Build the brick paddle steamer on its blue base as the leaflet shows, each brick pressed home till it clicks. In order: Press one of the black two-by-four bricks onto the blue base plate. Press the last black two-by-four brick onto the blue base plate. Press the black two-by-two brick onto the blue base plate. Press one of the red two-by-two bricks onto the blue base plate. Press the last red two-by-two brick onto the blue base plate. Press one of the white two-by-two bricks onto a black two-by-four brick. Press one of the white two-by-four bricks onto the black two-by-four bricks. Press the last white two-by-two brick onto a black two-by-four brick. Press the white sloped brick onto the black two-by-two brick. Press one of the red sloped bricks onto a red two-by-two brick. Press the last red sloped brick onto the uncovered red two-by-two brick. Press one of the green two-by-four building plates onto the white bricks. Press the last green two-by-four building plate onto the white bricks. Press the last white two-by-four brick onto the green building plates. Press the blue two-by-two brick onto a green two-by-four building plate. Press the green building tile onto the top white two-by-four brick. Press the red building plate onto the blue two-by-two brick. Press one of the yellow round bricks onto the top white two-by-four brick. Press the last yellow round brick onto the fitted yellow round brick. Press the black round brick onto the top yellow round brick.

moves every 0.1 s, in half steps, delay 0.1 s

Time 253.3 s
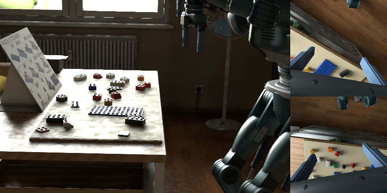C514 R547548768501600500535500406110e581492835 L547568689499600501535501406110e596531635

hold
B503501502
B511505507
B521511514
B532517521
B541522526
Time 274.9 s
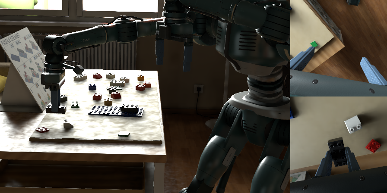C514 R431616645500600500499500400030e486554696 L524568601499600500561501421110e587531564

R500500500
hold
R508498506
R525498517
R543496534500502500500
R562496546501504498500
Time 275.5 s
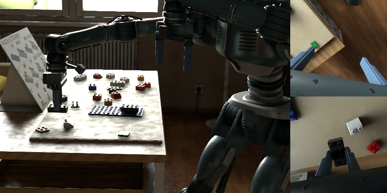C514 R434615648500600500499500400030e483553707 L524568601499600500561501421110e587531564

R575494555499504497500
R584494560499504497500
R591494563499506497500
R594494567502506496500e515490596
R594494567502506496500e519484589
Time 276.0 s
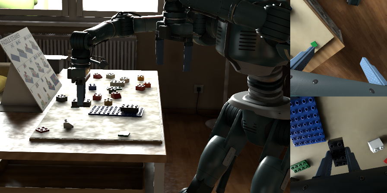C514 R453614661500600499495499400030e483552730 L524568601499600500561501421110e587531564

R589496562e523488582
R580502558499504497500
R556508540
R534514525501502498500
R515512510
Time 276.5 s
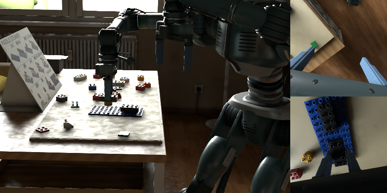C514 R474614677501600499491499400030e489550750 L524568601499600500561501421110e587531564

hold
hold
R498514499
R499528497
R499536497502500501500
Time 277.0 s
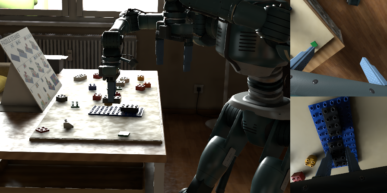C514 R476616678501600500491500400030e489551751 L524568601499600500561501421110e587531564

R500532500
R500520500
R500510500
hold
hold
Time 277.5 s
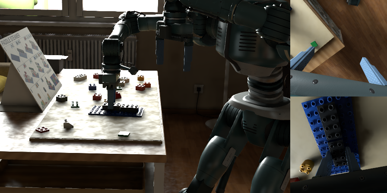C514 R476622678501600500491501400030e489553750 L524568601499600500561501421110e587531564

R503504499
R505502498
hold
R503504499500500500500
hold
R502508501
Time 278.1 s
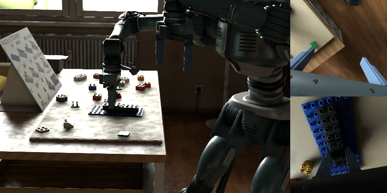C514 R476622677501600501491501400030e489553750 L524568601499600500561501421110e587531564

R500516500
R500524500
R502530501499500497500
R502536501498500495500
R500536500496500498500
R500536500496500503500
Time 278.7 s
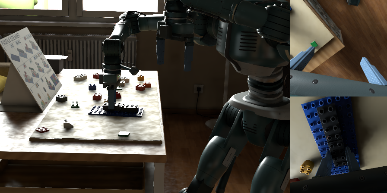C514 R476622677501600500491501400030e489553749 L525568602499600500561501421110e587531564

R499536502501500503500
R499534502506500501500
R501534503505500498500
R500532500499500497500
R502522501497500496500
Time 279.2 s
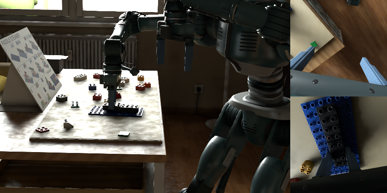C514 R476622677499600502490502400030e489553749 L525568601499600500561501421110e587531564

R502512501
R502510501
R500508500
hold
hold
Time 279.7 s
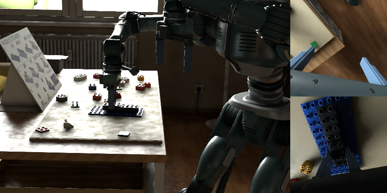C514 R476622677500600501490501400030e489553749 L525568601499600500561501421110e587531564

R500506500
R500502500
R502502501
hold
R501504503
hold
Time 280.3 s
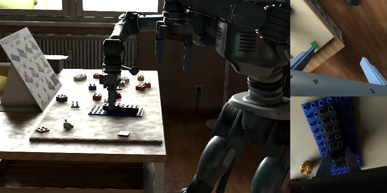C514 R476622677501600500490500400030e489553750 L524568601499600500561501421110e587531564

R497502501
R498502499
hold
R499502497
R501502498
hold
R502502501
hold
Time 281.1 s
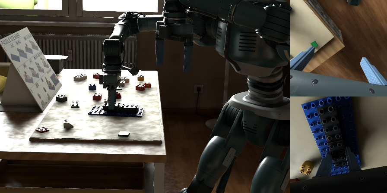C514 R476622677501600501490501400030e489553750 L524568601499600500561501421110e587531564

R500504500
R500508500
R500514500
R500522500
R500528500500500496500
R500530500499500493500
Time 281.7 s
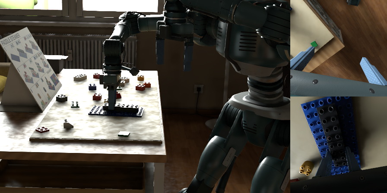C514 R476623677500600500491500400030e489553750 L525568601499600500561501421110e587531564

R500528500496500498500
R498528499496500503500
R498528499501500503500
R499526502506500501500
R499526502504500500500
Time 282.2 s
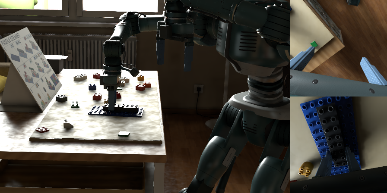C514 R476623677500600499490499400030e489554750 L525568602499600500561501421110e587531564

R500524500501500498500
R500514500499500497500
R500504500
R500500500
hold
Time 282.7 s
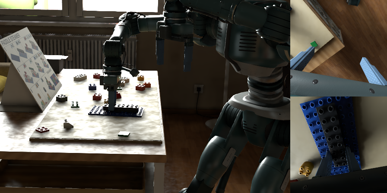C514 R476623677500600501491501400030e489554750 L524568601499600500561501421110e587531564

hold
hold
R500502500500500500515
hold
hold
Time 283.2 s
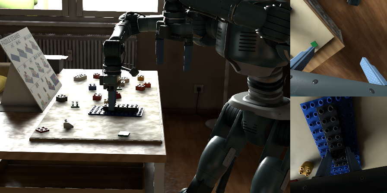C514 R476623677500600501491501400035e489554750 L524568601499600500561501421110e587531564

hold
R498490499
R498474499
R486464509500504500500
R461462527500514500500
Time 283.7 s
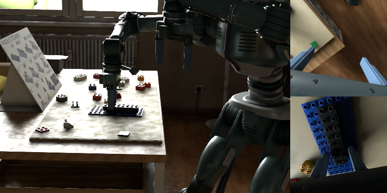C514 R476621677500600500491500400045e489553750 L524568601499600500561501421110e587531564

R438470542500522500500e510480523
R423484552500528500500
R418492557500530500500
R418498558500530500500
R416498557500532500500
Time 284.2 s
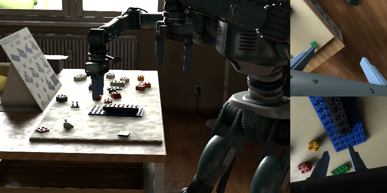C514 R460614688501600500471500404045e491550755 L524568601499600500561501421110e587531564

R416498557499532502500
R416498557499532502500
R414498557501532503500
R420500553502528501500
R424504550502526501500
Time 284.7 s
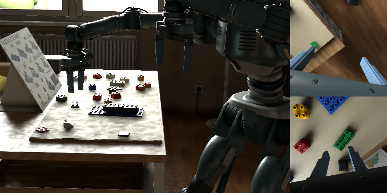C514 R437614703500600500444500417045e491550755 L524568601499600500561501421110e587531564

R438510542499520502500
R457518530499512502500
R479516514
R492508503502502501500
hold
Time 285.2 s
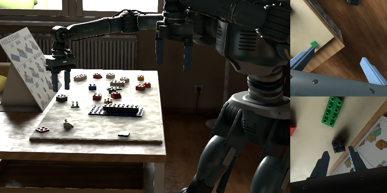C514 R424617713500600499432500426045e489552749 L524568601499600500561501421110e587531564

hold
hold
R503516499500496500500
R504532497500494500500
R504540497
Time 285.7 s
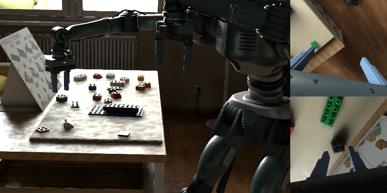C514 R423618713500600500433500426045e488552749 L524568601499600500561501421110e587531564

R501536498
R501520498
R501508498
hold
hold
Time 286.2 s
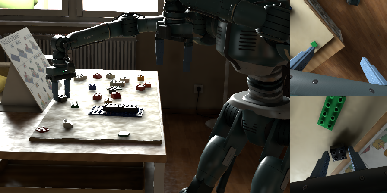C514 R424625712500600500434500425045e488555748 L524568601499600500561501421110e587531564

R500500500500500500460
R500498500500500500460
R500498500500500500461
R500500500
R500498500
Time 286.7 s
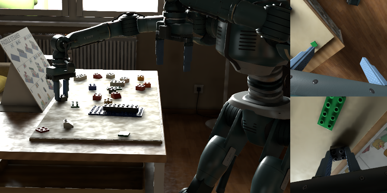C514 R424625712500600500434500425030e488555748 L524568601499600500561501421110e587531564

R500482500
R500464500
R500458500
R500462500e500480504
R500476500
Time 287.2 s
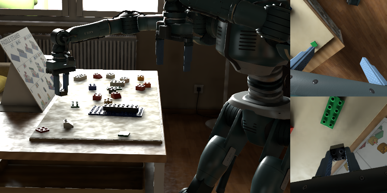C514 R424618712500600500434500425030e489553749 L524568601499600500561501421110e587531564

hold
hold
hold
R515500488500494500500
R533498472500486500500
R554494454500476500500
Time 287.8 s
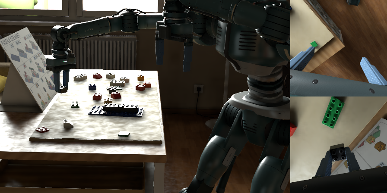C514 R425616711500600500435500424030e489551750 L524568601499600500561501421110e587531564

R569494441500470500500
R577494434499466497500
R578494433499462497500
R578492433499462497500
R578492433499462497500
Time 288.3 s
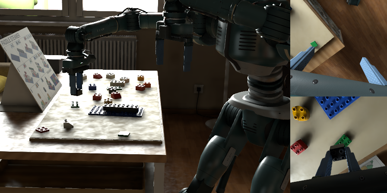C514 R443614696500600500458500409030e490550753 L524568601499600500561501421110e587531564

R578496433499464497500
R574500437501466498500
R555508452501476498500e491500479
R533514472500486500500e495498488
R514512487498494499500
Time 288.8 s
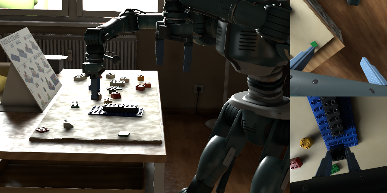C514 R462614680501600501488501401030e489551749 L524568601499600500561501421110e587531564

hold
R500500500
hold
R500502500
R500514500501500503500
R500526500
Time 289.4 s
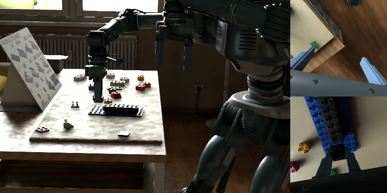C514 R464615679502600500490500400030e488551749 L524568601499600500561501421110e587531564

R500532500
R500530500
R500520500499500502500
hold
hold
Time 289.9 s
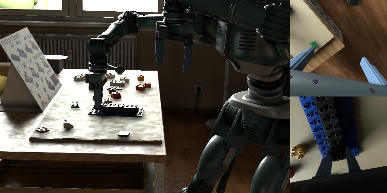C514 R464622679500600500490500400030e488553748 L524568601499600500561501421110e587531564

hold
R502502501
R504502500
hold
hold
R502504501
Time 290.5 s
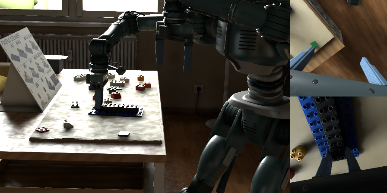C514 R464622679500600500490500400030e488553748 L524568601499600500561501421110e587531564

R500506500
R500512500
R500520500501500498500
R502522501500500496500
R502522501498500495500
R500524500498500499500
R500524500498500504500
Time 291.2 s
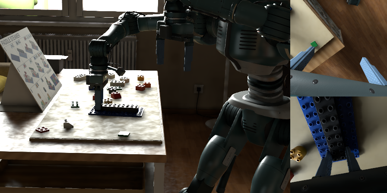C514 R464623679500600500490500400030e488553748 L525568601499600500561501421110e587531564

R499524502503500504500
R499522502506500501500
R499522502504500500500
R499520502501500498500
R499512502499500497500
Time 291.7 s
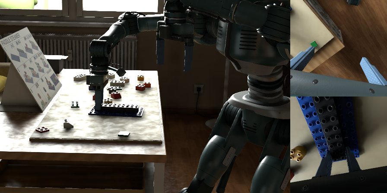C514 R464623679499600501490501400030e488553748 L525568601499600500561501421110e587531564

R500504500
R500500500
hold
hold
R500502500500500500515
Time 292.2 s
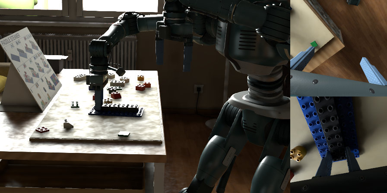C514 R464623679500600500490500400030e488553748 L524568601499600500561501421110e587531564

hold
R500500500
hold
R500496500
R500478500
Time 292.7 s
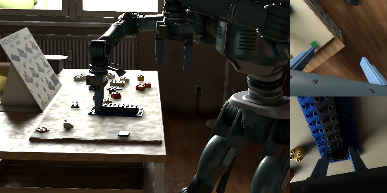C514 R464624679500600500490500400045e488553748 L524568601499600500561501421110e587531564

R503460506500504500500
R515458535500520500500
R528468571500540500500
R537484594498556499500
R542496601498562499500
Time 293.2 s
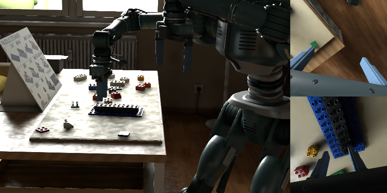C514 R467615686500600500476500403045e492550756 L524568601499600500561501421110e587531564

R545504600501564498500
R543504599501566498500
R541504598500568500500
R539504597500566500500e585482570
R540504596500566500500e590486561
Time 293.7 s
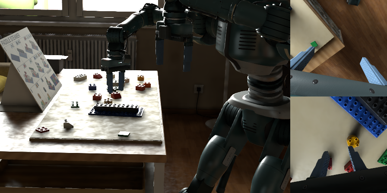C514 R478615713500600500425500434045e511546779 L524568601499600500561501421110e587531564

R539504593500566500500e596486555
R540504596501566498500
R541504598501568498500
R543504599500566500500
R544504602500566500500e609484521
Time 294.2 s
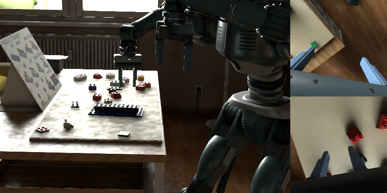C514 R489616738500600500401500490045e537541792 L524568601499600500561501421110e587531564

R542502601500562500500
R539502593500554500500
R533502576501542498500
R521502550501528498500e541496499
R511502526500514500500
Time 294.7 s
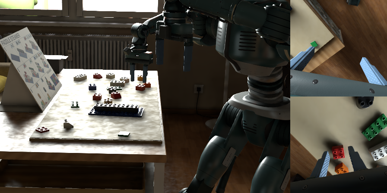C514 R499617763500600500409500541045e562536795 L524568601499600500561501421110e587531564

hold
hold
R498500499
hold
hold
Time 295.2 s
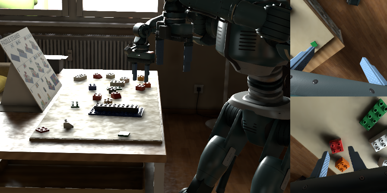C514 R501617766500600500411500547045e565536795 L524568601499600500561501421110e587531564

R501514494500496500500
R503530490500494500500
R502538492
R502534496
R501520498
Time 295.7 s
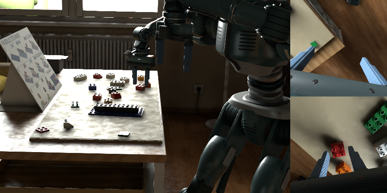C514 R501622765500600500410500544045e563537795 L524568601499600500561501421110e587531564

hold
hold
hold
R500500500500500500460
R500500500500500500460
R500500500500500500460
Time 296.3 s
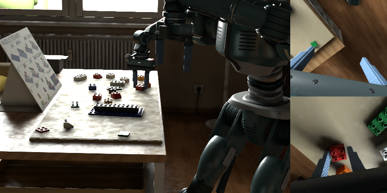C514 R501625764500600500410500544036e562537795 L524568601499600500561501421110e587531564

hold
hold
hold
R500490500
R500472500e510496498
R500460500e514494498
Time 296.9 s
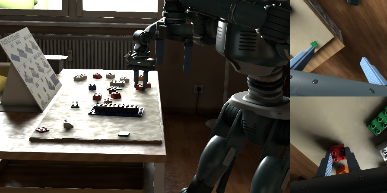C514 R501624764500600500410500544030e562537795 L524568601499600500561501421110e587531564

R500460500e514496498
R500470500e510498498
R500484500
hold
hold
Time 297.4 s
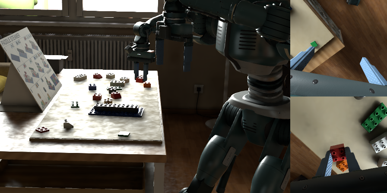C514 R501616764500600500410500544030e565536795 L524568601499600500561501421110e587531564

hold
R496500482500498500500
R490500459500496500500
R482498432501494498500
R478496412501492498500e425514501
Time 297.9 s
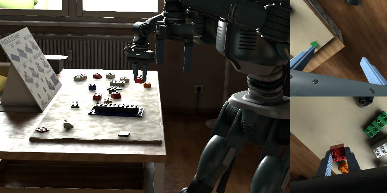C514 R500616759500600500409500542030e562536795 L524568601499600500561501421110e587531564

R478496400500490500500e414520496
R476496395499488502500e404520488
R476498395500488500500e394522478
R474496394500488500500e387524466
R475496392498488499500
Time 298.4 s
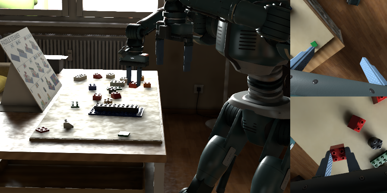C514 R494615732500600501406500533030e538541793 L524568601499600500561501421110e587531564

R475496392498488499500
R476496395500488500500
R476496395500488500500
R476496395498488499500
R475496392498488499500
